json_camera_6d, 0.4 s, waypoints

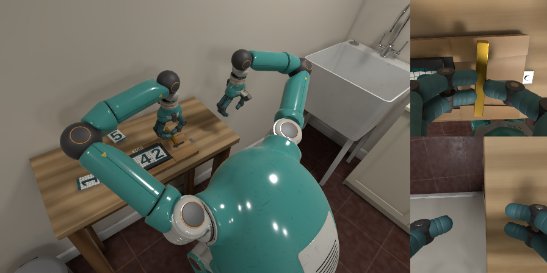R 109 -107 1013, -8 69 72, -79 39 -47, 54, tips 0 -36 134, 12 35 135, -12 35 135. L -131 -7 909, -8 68 73, 85 -34 41, 5, tips 0 13 130, 12 -9 131, -12 -9 131. Base. Camera 715, 8 -70 -71
{"right": {"position": [0.109, -0.107, 1.013], "rotation": [0.605, 0.606, -0.517, -0.792, 0.394, -0.467], "gripper": 0.054, "thumb": [0.000, -0.036, 0.134], "index": [0.012, 0.035, 0.135], "middle": [-0.012, 0.035, 0.135]}, "left": {"position": [-0.131, -0.007, 0.909], "rotation": [-0.523, -0.647, 0.555, 0.849, -0.337, 0.408], "gripper": 0.005, "thumb": [0.000, 0.013, 0.130], "index": [0.012, -0.009, 0.131], "middle": [-0.012, -0.009, 0.131]}, "base": [0.000, 0.000, 0.000]}

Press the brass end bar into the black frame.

{"right": {"position": [0.110, -0.107, 1.013], "rotation": [0.605, 0.605, -0.517, -0.792, 0.394, -0.466], "gripper": 0.055, "thumb": [0.000, -0.036, 0.134], "index": [0.012, 0.035, 0.135], "middle": [-0.012, 0.035, 0.135]}, "left": {"position": [-0.141, 0.031, 0.891], "rotation": [-0.599, -0.610, 0.520, 0.797, -0.389, 0.462], "gripper": 0.000, "thumb": [0.000, 0.006, 0.125], "index": [0.012, -0.003, 0.127], "middle": [-0.012, -0.003, 0.127]}, "base": [0.000, 0.000, 0.000]}
